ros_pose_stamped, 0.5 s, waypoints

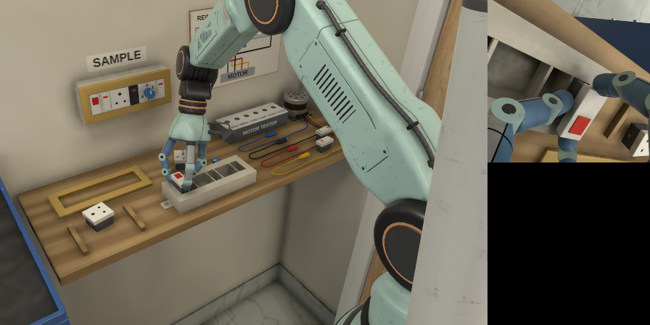R 498 -90 902, -17 35 -92, 23 92 31, 30, tips 0 -4 144, 28 15 146, -28 15 146. Base. Camera -56 456 1470, 49 -67 -56, -79 -61 5
pose: {position: {x: 0.4977, y: -0.0903, z: 0.9015}, orientation: {x: -0.100, y: -0.975, z: -0.170, w: 0.103}}
gripper: {position: 0.0296}
thumb: {thumb_x: 0.0000, thumb_y: -0.0045, thumb_z: 0.1445}
index: {index_x: 0.0280, index_y: 0.0150, index_z: 0.1461}
middle: {middle_x: -0.0285, middle_y: 0.0151, middle_z: 0.1459}
base: {forward: 0.0000, left: 0.0000, turn_left: 0.000}

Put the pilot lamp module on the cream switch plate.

pose: {position: {x: 0.4969, y: -0.0903, z: 0.8996}, orientation: {x: -0.100, y: -0.974, z: -0.173, w: 0.105}}
gripper: {position: 0.0152}
thumb: {thumb_x: 0.0000, thumb_y: 0.0006, thumb_z: 0.1415}
index: {index_x: 0.0124, index_y: 0.0072, index_z: 0.1404}
middle: {middle_x: -0.0104, middle_y: 0.0083, middle_z: 0.1389}
base: {forward: -0.0004, left: 0.0003, turn_left: 0.000}
